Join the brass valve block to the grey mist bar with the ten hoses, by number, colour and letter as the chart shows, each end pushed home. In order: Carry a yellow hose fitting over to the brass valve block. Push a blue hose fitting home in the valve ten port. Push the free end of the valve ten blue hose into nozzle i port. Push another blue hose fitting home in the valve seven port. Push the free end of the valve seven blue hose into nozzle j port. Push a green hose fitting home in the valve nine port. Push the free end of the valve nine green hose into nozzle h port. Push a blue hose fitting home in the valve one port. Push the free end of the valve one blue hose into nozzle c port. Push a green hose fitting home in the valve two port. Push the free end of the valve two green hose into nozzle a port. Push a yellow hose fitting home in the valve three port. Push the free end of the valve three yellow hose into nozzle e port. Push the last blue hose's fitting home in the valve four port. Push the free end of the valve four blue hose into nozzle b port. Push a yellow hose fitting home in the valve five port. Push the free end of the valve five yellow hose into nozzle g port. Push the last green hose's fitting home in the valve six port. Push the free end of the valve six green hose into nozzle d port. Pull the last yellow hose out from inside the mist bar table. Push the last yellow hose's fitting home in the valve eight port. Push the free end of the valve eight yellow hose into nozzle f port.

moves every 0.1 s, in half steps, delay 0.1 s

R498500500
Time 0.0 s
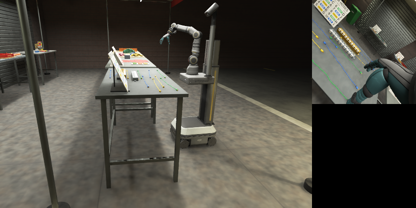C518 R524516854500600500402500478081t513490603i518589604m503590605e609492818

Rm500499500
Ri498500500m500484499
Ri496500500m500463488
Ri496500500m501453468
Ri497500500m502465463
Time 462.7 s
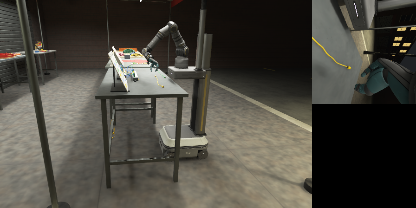C518 R494568680483575435595495469013t513521605i513558605m505537562e533479717

R553530431501426504500
R556550425501428504500
R558568424501432504500
R552576435501448504500
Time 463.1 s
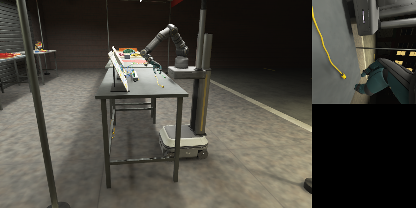C518 R505573668510576435599498513013t513521605i513558605m505537562e532486708

R542572450502468502500
R527558470500484502500
R515540484
R507524493
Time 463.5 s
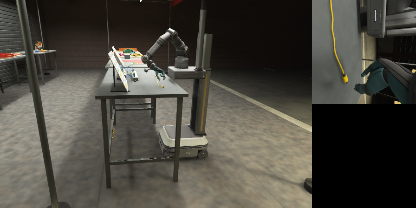C518 R512583659523577440594499535013t513521605i513558605m505537562e531495700

hold
hold
hold
hold
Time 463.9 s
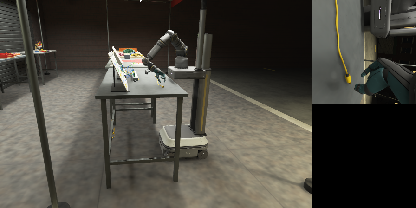C518 R513587658524576440593499536013t513521605i513558605m505537562e530497699

R499508504
R499520504
R499534504500498500500
R502542502500496502500
R502542500
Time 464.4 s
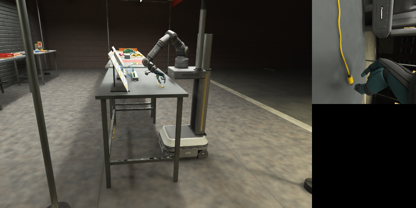C518 R513590658524576440593499536013t513521605i513558605m505537562e530499699

R502536500
R500528498
R500520498
hold
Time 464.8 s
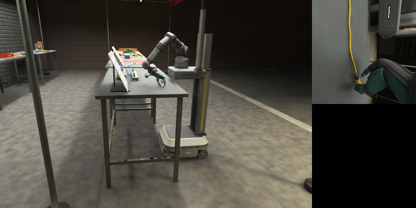C518 R514596658524577441593500538013t513521605i513558605m505537562e528502697

hold
R500502502
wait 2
Rt500506500i500495500
R502502502
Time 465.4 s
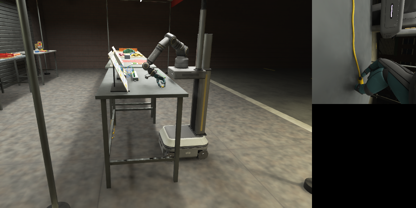C518 R514597657524577440593500538013t512521605i513558605m505537562e528504697

Rt500506500i500494500
Rt501506500i501494500
Rt501506500i501493500
Rt501506500i501492500
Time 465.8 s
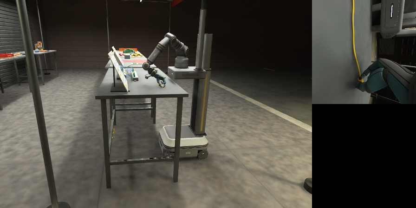C518 R514597657524577440593500538005t512527605i513554606m505537562e528504697

R498500500t501503499i501495499
R498494500t501508497i502490496m500500499
R498484500t502514494i503484493m500500497
R498472502t502518493i503481493
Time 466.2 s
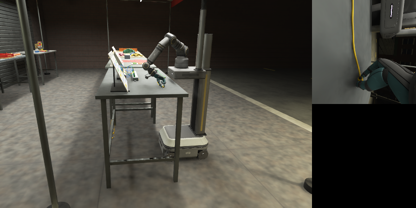C518 R514597657525577441593500538003t512529605i513552607m505537562e528503697

R500460502t502513495i502488496m500500497
R500458502t501509497i501492497m500500497
R500466502
Rm500500497
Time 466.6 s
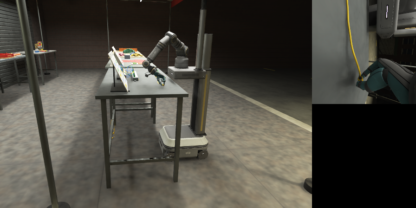C518 R514593657524577441593500538002t513530605i513551606m505537559e529500698

hold
hold
Rm500500498
hold
Rt501510497i502490497m500501498
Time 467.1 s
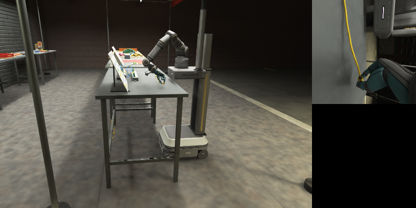C518 R514590657524577441593500538002t513529605i513551605m505537556e530499699

R495488507t501511497
R489476519
R470456550501496504500m500500499
R453440586504492511500i501489497e508456529
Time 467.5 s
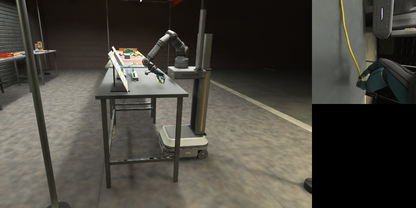C518 R513588658524577441593500538002t513530605i514551606m505538553e530498699

R438432620509482522500e515446537
R431436639513476532500t501511496i501488496e523442538
R431444647518468541500t501513495i502486495
R431452649521462548500t502515494i503484494
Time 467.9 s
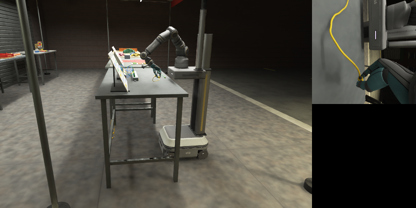C518 R504579676520582446589509546002t512530605i513551606m505538553e532491704

R431456647523458552500t502518493i503483493
R426460643522456554500t502519492i503481492
R421462636524456556500t503521491i504479491e545462521
R414464631524456556500e547480499
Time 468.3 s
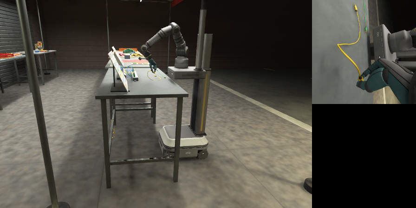C518 R492573698506590457572525564001t512530604i513551605m505538553e537482710

R405464623524456556500e546496479
R398464616524456556500e538512463
R389466609524456556500e527524454
R381466604524456558500e516536448
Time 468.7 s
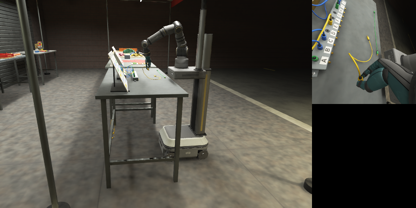C518 R480568714490593466550534579001t512530604i513551605m505538553e543480710

R374466596524456558500e502546446
R369468590524456558500e487552450
R366468585526458558500e473552462
R364470585526458558500e462536484
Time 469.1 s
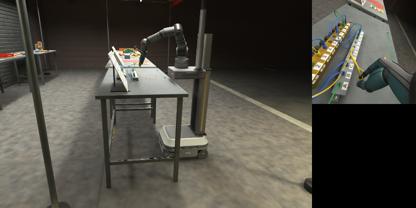C518 R458563731468590471517535592001t512530604i513551605m505538553e544485702

R364472585525458560500
R364476587524456558500
R364484587522458558500
R366492587520460556500
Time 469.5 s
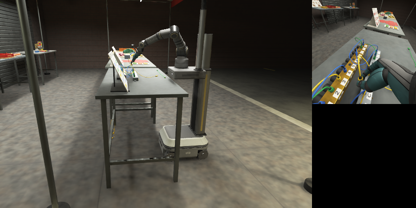C518 R437559743448581472486524596001t513530604i513551605m505538553e536489702

R381518581519466547500
R402544572516474541500
R427564556511482532500
R453570533507488523500
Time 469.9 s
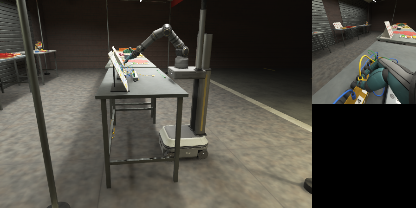C518 R419564755436571469465510593001t513530604i513551605m505538553e522485722

R473562516502492514500
R489552504
R496536501
Rt502515494i503484494
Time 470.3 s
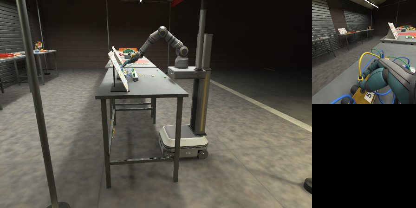C518 R414573758432566467461505592001t513530604i513551605m505538553e513488736

R500510502t501509497i502490497
Rt501510497
hold
hold
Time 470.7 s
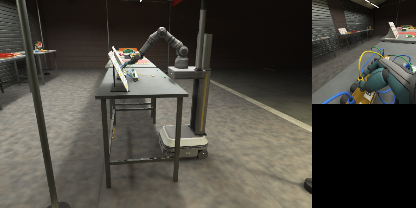C518 R414575758432566467460505592002t512530604i514551606m505538553e512489737

hold
R502506500
R502512500
R502516500
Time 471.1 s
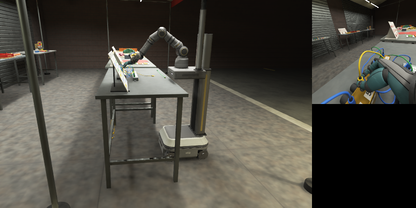C518 R414575758432566467460505592002t512530605i514551606m505538553e511489737

R502516502
R500514502
R500512502
hold
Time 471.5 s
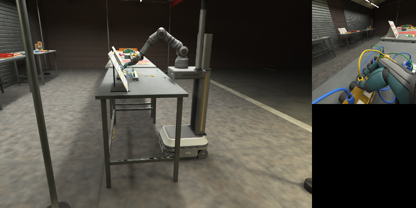C518 R414578758432566467460505592002t512530605i514551606m505538553e510491737

Rt501511496i501488496
Rt501510497i501489497
Rt501512496i502487496
Rt501514495i502485494
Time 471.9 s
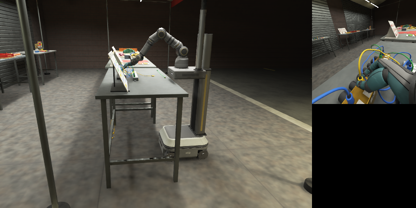C518 R414578758432566467460505592002t513530604i513551606m505538553e510491737

Rt502516494i503483493
Rt502518493i503481492
Rt502520492i503480492
R500504500t502521491i504479491
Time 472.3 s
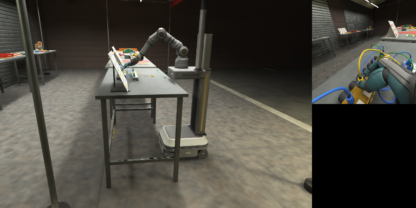C518 R414578758432566467460505592002t513530604i513550605m505538553e510491737

R500508500
R500510502
R500514500
R500514500500500498500
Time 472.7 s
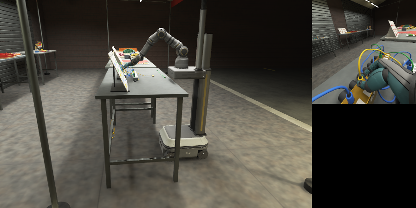C518 R414579758432566467460505592000t513531604i514549605m505538553e510491737

Re495504503
hold
hold
hold
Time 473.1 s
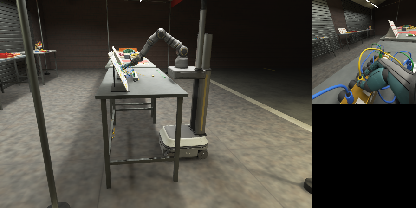C518 R414579758432566467460505592001t513531604i514550606m505538553e509492738

hold
R500502500t502520492i503480491
R500500500t501513495i502486494m500500502
R498498500502500498500t500501499i500497498m500500505
R498496502504500501500t500494500i498503499m500498507
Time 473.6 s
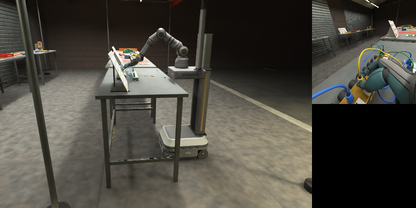C518 R414579758432566467460505592001t513530604i515551606m505538553e509492738

R498492500510500501500t500494500i499504500m500499504
R498488498516500502500t500494500i499504500m500500502
R500486498522500501500t500497500m500500502
R500486498526502502500t500499500
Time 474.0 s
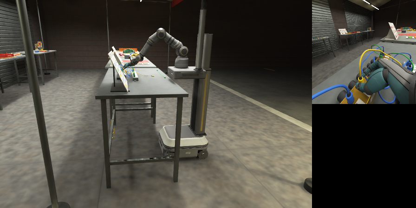C518 R414579758432567470460501592009t513524604i513554605m505536559e510492736

R500486498526502502500i499500500m500500502
R498486498524502504500m500500502
R498488498518500503500
hold
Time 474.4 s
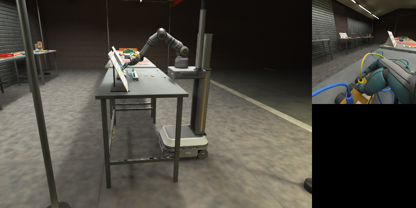C518 R414577758432570478461490591010t513523604i513555605m506536561e511493728

hold
hold
hold
R501498504t500504500i501496500
R503498507
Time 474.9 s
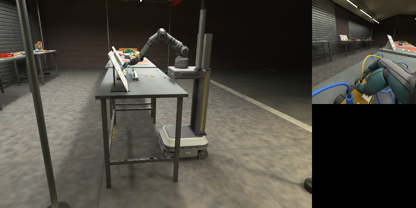C518 R414576757431570482461484591010t513523604i513555605m506536562e511494726

hold
Rt500503500i500496500
Rt500503500
R500500502t500503500i500496500
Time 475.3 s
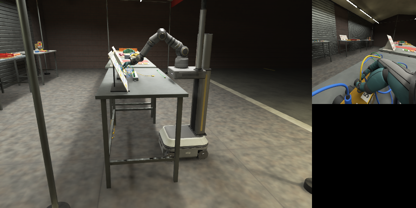C518 R414576758431570482461484591004t513527604i513551605m506536562e511494727

Rt499500500i499500500
Rt500503499i501497499m500500499
R500502500i501497499m500500498
R500506500m500500497
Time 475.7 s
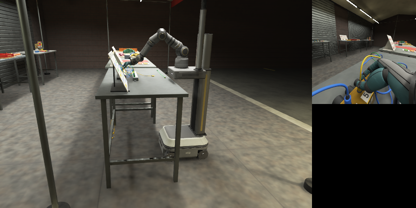C518 R414576758431570482461484591000t513529604i513548605m506536562e511494727

R500510500
R500512500m500500498
Rm500500498
hold
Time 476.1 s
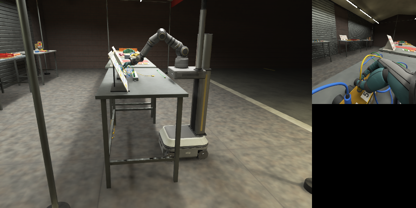C518 R414576758431570482461484591000t514531604i514547605m506536559e511494727

hold
R498508500t498503500i500496499
R498510498t498508498i501491497
R498514498t499513495i502486494m500501498
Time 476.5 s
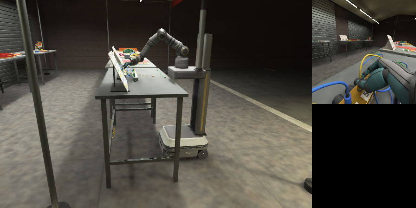C518 R414577758431570482461484591000t516531603i514548605m506536558e511494727

R500516498i502485494m500500497
R500520498
R500522498t498512496m500500498
R501524496t498511496i503486494m500501498
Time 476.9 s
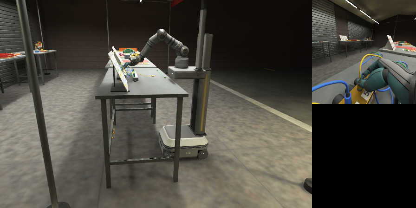C518 R414577758430569483461484591000t517533603i513547605m506537555e510495727

R501526496t497505498i502492497
Rt496502499i501494498m500500501
hold
R498514498m500499503
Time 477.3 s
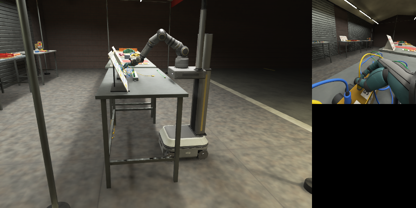C518 R415578758430569483461483591000t518533603i515548605m506537554e510495727

R496502499
R496500499
hold
hold
